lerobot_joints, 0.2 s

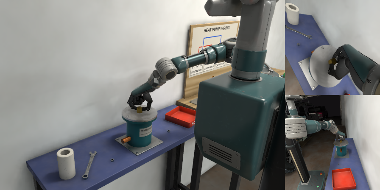R joints 104 50 -109 120 65 -53 53, 507 -71 936, -1 0 -100, 88 47 -1, 8, tips 17 31 107, 18 64 108, 6 44 70, -10 40 62, -21 39 56. Torso joints 647. Camera -198 606 1407, 66 -65 -38, -69 -72 2
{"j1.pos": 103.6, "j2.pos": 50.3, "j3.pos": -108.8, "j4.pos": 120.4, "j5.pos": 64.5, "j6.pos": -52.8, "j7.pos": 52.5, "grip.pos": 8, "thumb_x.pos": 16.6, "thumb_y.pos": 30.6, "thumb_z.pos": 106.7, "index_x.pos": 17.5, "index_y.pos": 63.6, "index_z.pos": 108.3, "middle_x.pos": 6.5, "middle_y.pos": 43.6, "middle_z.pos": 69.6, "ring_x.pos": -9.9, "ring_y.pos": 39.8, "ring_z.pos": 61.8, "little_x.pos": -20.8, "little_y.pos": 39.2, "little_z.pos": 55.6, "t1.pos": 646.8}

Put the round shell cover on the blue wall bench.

{"j1.pos": 104.6, "j2.pos": 50.3, "j3.pos": -108.1, "j4.pos": 120.4, "j5.pos": 66.0, "j6.pos": -53.6, "j7.pos": 52.0, "grip.pos": 0, "thumb_x.pos": 20.6, "thumb_y.pos": 52.5, "thumb_z.pos": 94.3, "index_x.pos": 22.8, "index_y.pos": 42.1, "index_z.pos": 94.1, "middle_x.pos": 6.5, "middle_y.pos": 43.6, "middle_z.pos": 66.6, "ring_x.pos": -9.9, "ring_y.pos": 39.8, "ring_z.pos": 58.8, "little_x.pos": -20.7, "little_y.pos": 39.2, "little_z.pos": 53.6, "t1.pos": 646.9}
